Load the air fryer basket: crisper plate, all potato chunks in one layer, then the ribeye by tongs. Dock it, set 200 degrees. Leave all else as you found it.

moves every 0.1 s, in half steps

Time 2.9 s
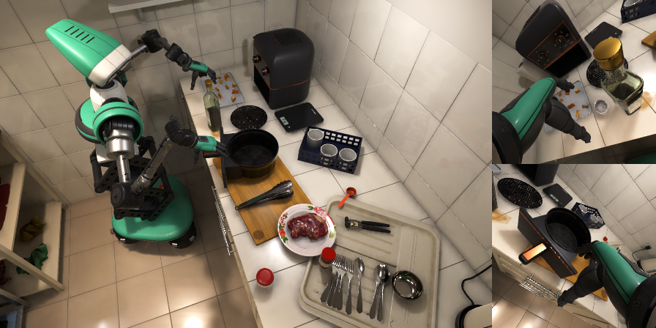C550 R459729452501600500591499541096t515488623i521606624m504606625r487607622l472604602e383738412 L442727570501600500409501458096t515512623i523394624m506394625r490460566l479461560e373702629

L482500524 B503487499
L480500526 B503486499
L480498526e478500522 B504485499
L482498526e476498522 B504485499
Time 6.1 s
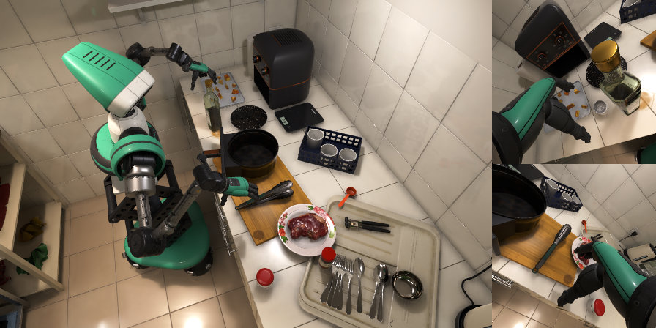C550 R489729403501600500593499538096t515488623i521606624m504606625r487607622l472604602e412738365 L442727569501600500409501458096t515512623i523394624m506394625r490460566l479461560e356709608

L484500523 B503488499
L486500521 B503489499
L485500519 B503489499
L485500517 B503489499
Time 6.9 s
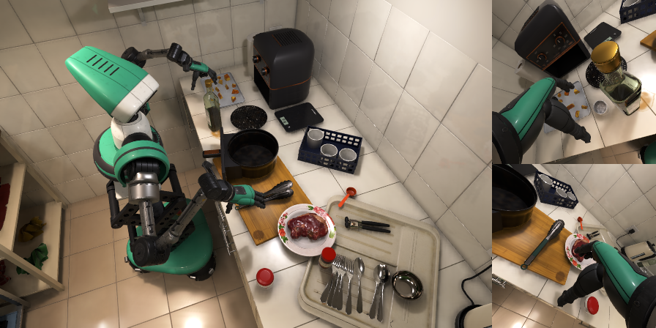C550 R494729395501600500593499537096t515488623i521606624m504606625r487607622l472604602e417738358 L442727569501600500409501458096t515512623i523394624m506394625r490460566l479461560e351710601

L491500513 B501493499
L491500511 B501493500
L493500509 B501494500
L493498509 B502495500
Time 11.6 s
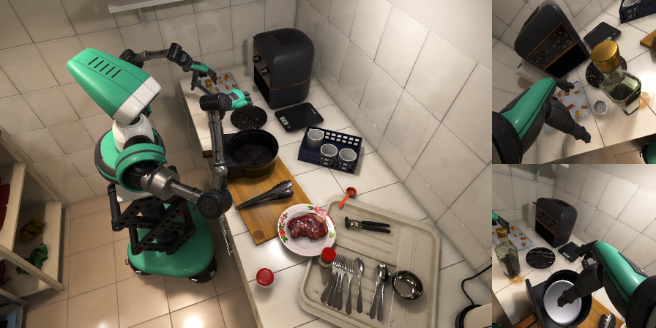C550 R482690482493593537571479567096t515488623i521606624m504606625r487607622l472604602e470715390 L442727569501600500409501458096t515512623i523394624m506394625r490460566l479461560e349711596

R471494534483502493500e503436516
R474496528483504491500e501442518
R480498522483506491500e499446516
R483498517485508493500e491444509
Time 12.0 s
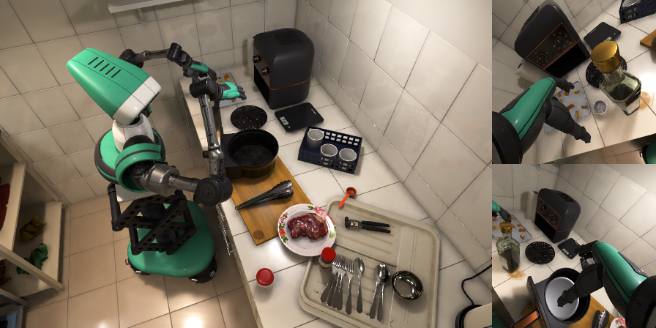C550 R477689488499597525572483568096t515488623i521606624m504606625r487607622l472604602e471702394 L442727569501600500409501458096t515512623i523394624m506394625r490460566l479461560e349711596

R489500513485510493500e491448509
R491496511487510491500e488450505
R493500507489508493500e491462509
R494498504491508493500e490468503
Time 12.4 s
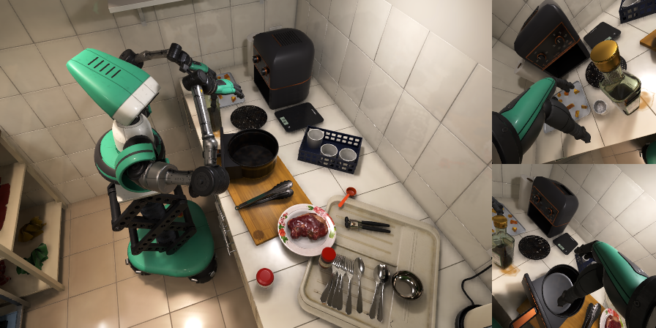C550 R475689490505599515576486564096t515488623i521606624m504606625r487607622l472604602e469692396 L442727569501600500409501458096t515512623i523394624m506394625r490460566l479461560e349711596

R498498502492508495500e488466505
R500498500494508494500
R500498500494506494500e492480501
R500500500496504496500
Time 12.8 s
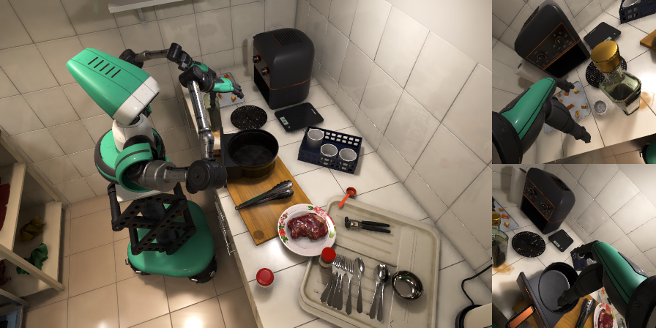C550 R475689490510599510579486560096t515488623i521606624m504606625r487607622l472604602e467686397 L442727569501600500409501458096t515512623i523394624m506394625r490460566l479461560e349711596

R500498500498504498500
hold
hold
R493500519t500504501i500496501m500496500r500496500l500497502e499488514 L509504517500498500500t500496501i500507501m500504500
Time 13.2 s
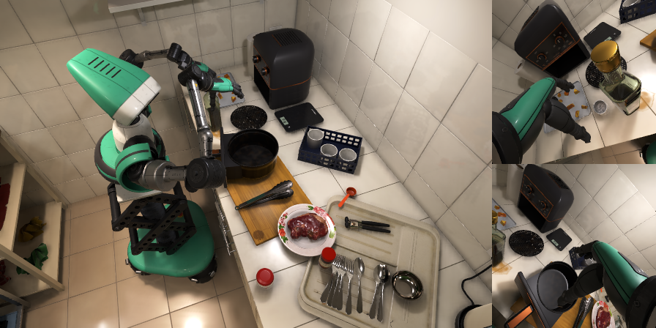C550 R475689490511599508580486559096t515488623i521606624m504606625r487607622l472604602e466685397 L442727569501600500409501458096t515512623i523394624m506394625r490460566l479461560e349711596

R485500541t500510501i500490501m500490500r500490500l500493504 L519508537500494500500t500490501i500513501m500510500
R477500566t500511501i500488501m500488500r500488500l500491504 L527512556500490500500t500489501i501514501m500512500
R472502582500498502500t500513500i500488500m500488500r500488500l501491504 L534516572500486500500t500487500i501512500m500512500
R469504593t500512500i500489500m500488500r500488500l501492503 L541518581500486500500t500488500i500511500m500512500
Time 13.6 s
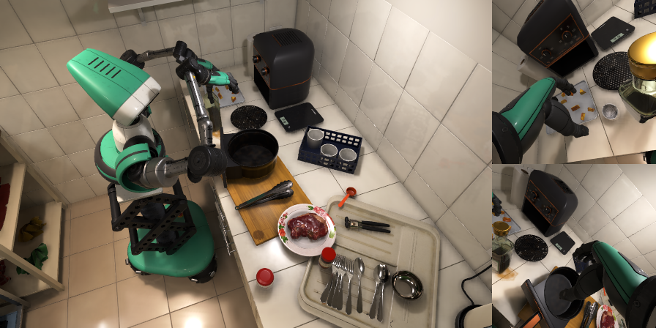C550 R472689500511599508579486559081t515499624i521594626m504595625r488595622l472596607e467681408 L446729578500600500412500453080t515502624i524409626m506405625r490460566l479461560e350712597

R466504597t500512500i500489500m500488500r500488500l500491502e495470587 L545518585500486500500t500488500i500511500m500512500
R462504597t500509500i500496500m500497500r500494500l500493501 L547518589500484500500t500487500i500511500m500512500
R460506598t500501500m500499500r500499500l500497500 L545518587502484500500t500489500i500505500m500511500
R460508598t500502500i500498500m500499500r500499500l500498500 L541516581502484498500t500497500i500504500m500505500
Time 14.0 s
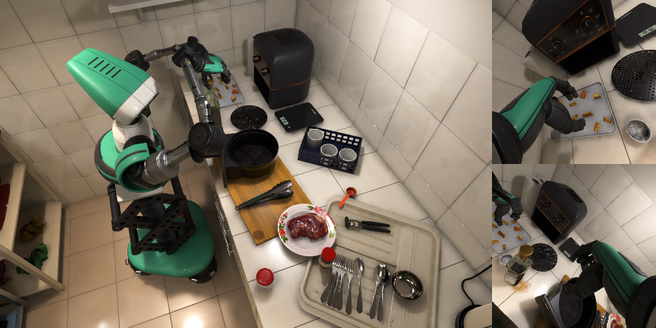C550 R463690523510599508579487560057t515512624i521584626m504585625r488583622l473586609e465675428 L456734599499600499418499443046t515484624i524424626m506422625r490460566l479461560e357713597

R459510596t501514498i500491499m500494499 L536514571502486498500t500498500m500504500
R463510587502500498500t500501500i500498500m500498500r500498500e468484579 L528512554502490500500t500499500i500503500
R466508577m500499500 L519508537502494500500t500488498i499507498m500506498r500499498l500500498
R473504558502502498500 L510502519t500499500i500501500m500501500r499500500l501500500
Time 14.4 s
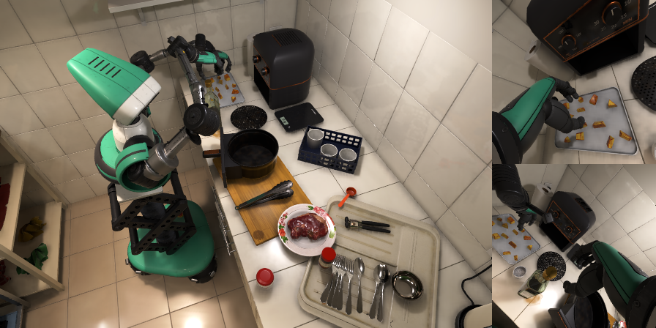C550 R455692542510599508579487560051t515515624i521580625m504582625r488582622l472584609e459672445 L462736611499600500423499437038t515480624i524428625m506427625r490460566l479461559e362714598

R479504540 Lt500501500i500498500m501499500r500500501
R489502519 Lr500500501l500500501
hold
R500500498
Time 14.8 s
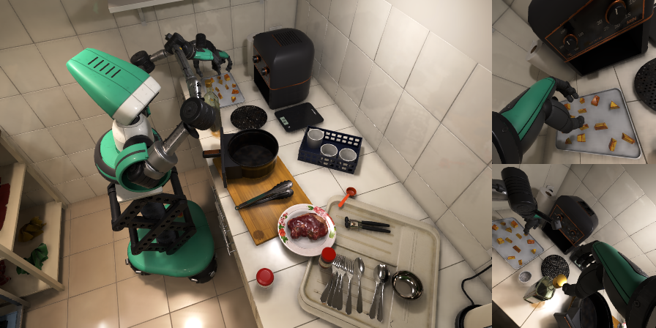C550 R453693547511599508580486559054t515513624i521581626m504582625r488582622l472584609e456672451 L463736612500600500423500436040t515481624i524426625m507426625r490460566l479461560e363714598

hold
hold
hold
R498516496
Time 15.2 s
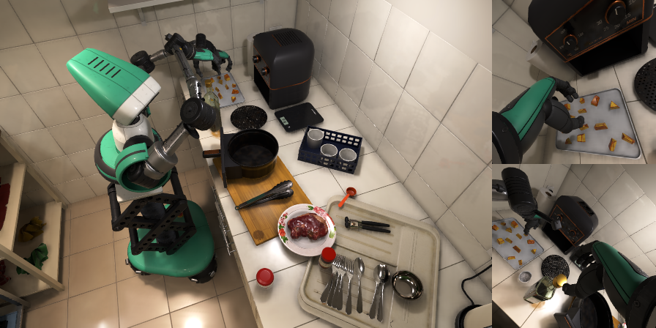C550 R453693547511599509580486559054t515513624i521581626m504582625r488582622l472584609e456672450 L463736612500600500423500436040t515481624i524426625m507426625r490460566l478461560e363714598

R496536494
R495548492
R496550494
R498550498
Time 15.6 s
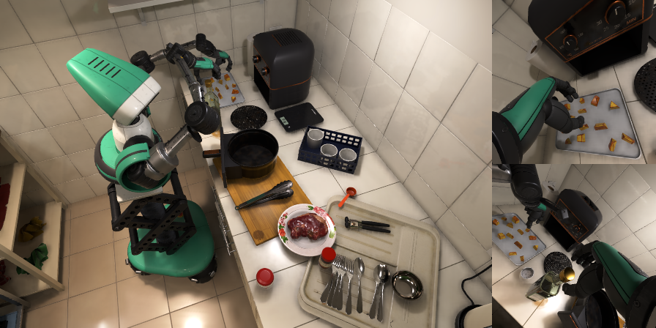C550 R452702546511599509580486559054t515513624i521581626m504582625r488582622l472584609e459675449 L463736612500600500423500436040t515481624i524426625m507426625r490460566l478461560e363714598

R498548500e510512497
R500544500e508510497
R500534498e506508498
R500520498
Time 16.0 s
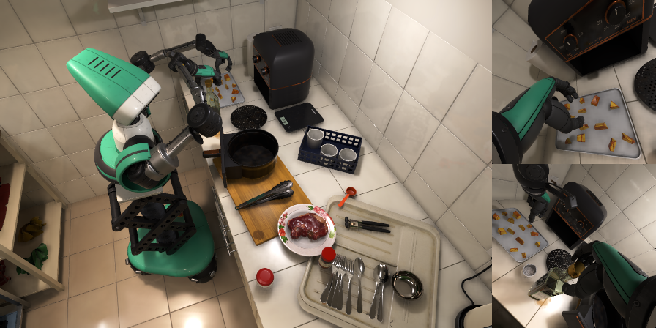C550 R452712546511599509579486559054t515513624i521581626m504582625r488582622l472584609e461678449 L463736612500600500423500436040t515481624i524426625m507426625r490460566l478461560e363714598

hold
hold
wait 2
Rt500503500i500497500m500497500r500497500l500497500
Rt500508500i500492500m500492500r500492500l500491500
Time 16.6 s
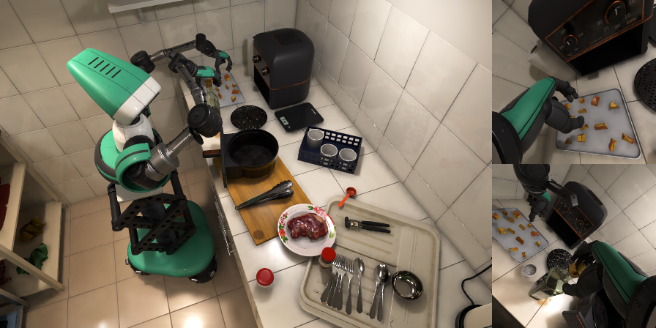C550 R452712546511599509579486559051t515514624i521579626m504580625r488580622l472582609e461678449 L463736612500600500423500436040t515481624i524426625m507426625r490460566l478461560e363714598

Rt500512500i500488500m500488500r500488500l500488500
Rt500511500i500487500m500488500r500488500l500488500
Rt500510500i500487500m500488500r500488500l500488500
Rt500510500i500494500m500490500r500495500l500495500
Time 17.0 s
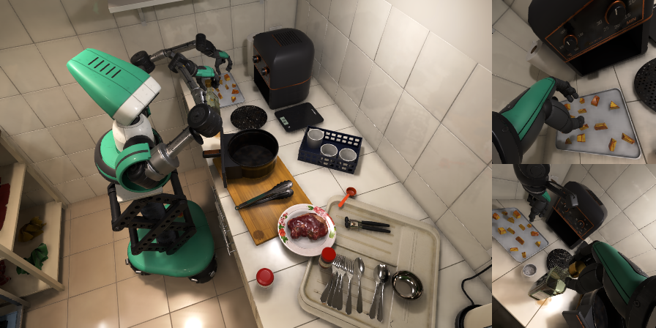C550 R452712546511599509579486559023t515526625i521564626m504564625r488565622l472566609e461678449 L463736612500600500423500436040t515481624i524426625m507426625r490460566l478461560e363714598

Rt500501500i500494500m500495500r500494500l500495500
Rt500506498i500494498m500499499r500493500l500494500 L500500500500498500500
Rt501519494i499488496m500496498l500494500
Rt503531488i499483494m500493497
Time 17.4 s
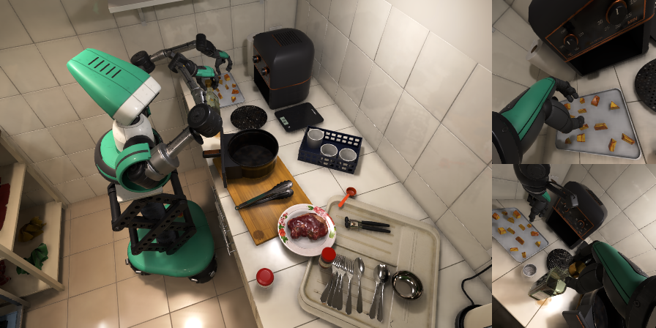C550 R452712546511599509580486559020t515528624i521563626m504563625r488558622l472560609e461678449 L463737612500600500423500436040t515481624i524426625m507426625r490460566l478461560e363714598

Rt503534486i499481493m500491496
Ri499479492m501490496r500499500l500498500
Rm501489496
Rr500499500
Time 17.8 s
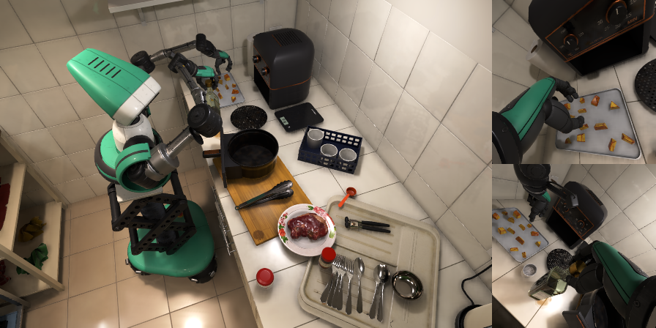C550 R452712546511599509579486559018t515530624i522563626m504564626r488557622l472558609e461678449 L463736612500600500423500436040t515481624i524426625m507426625r490460566l478461560e363714598

Rt503528489i498480493m501490496
Rt502520494i499484495m501492497
Ri499485495
Rt501519494
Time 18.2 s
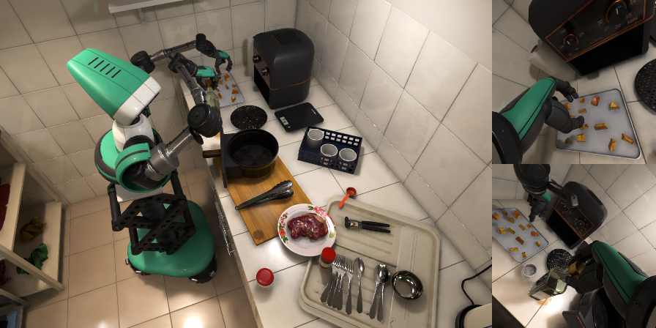C550 R452712546511599509580486559019t515529624i521563626m504563626r488556622l472558609e461678449 L463736612500600500423500436040t515481624i524426625m507426625r490460566l478461560e363714598

Rt501519494i499487495m500493497
hold
Ri499487496
Rt502521493i499486495
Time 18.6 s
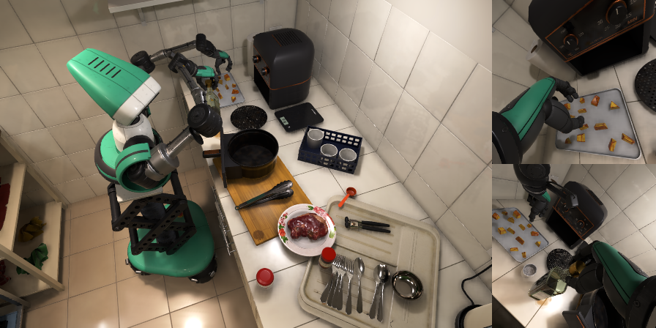C550 R452712546511599509580486559019t515529624i522563626m504563625r488556622l472558609e461678449 L463736612500600500423500436040t515481624i524426625m507426625r490460566l478461560e363714598

Rt502523493i499485495m501493497
hold
R500498500
R500490500m501492497
R500480500t501522493
R500466500t502523492
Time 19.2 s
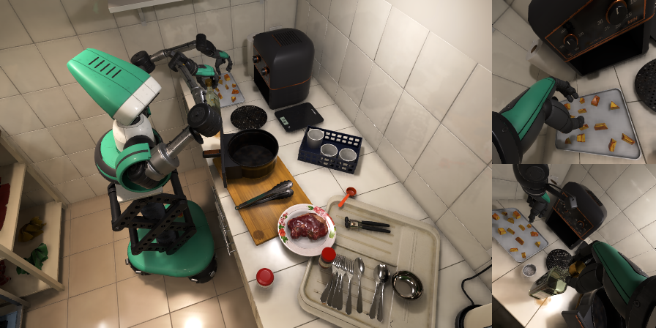C550 R452711546511599508580486559019t515529624i522562626m504563626r488556622l472558609e461678449 L463737612500600500423500436040t515481624i524426625m507426625r490460566l478461560e363714598

R498458498t503525491i498484494m500491496
R498456498t503528490i498483494m500490496
R498464498t504529489i498482493
R498476498t504528489
